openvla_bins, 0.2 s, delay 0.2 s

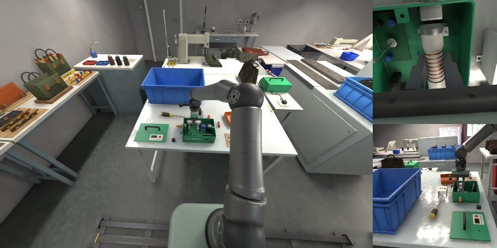R 52 -13 872, 0 69 72, 5 -72 69, 22. Base. Camera 704, 0 -69 -72

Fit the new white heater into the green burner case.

128 128 128 128 128 128 1 128 128 128
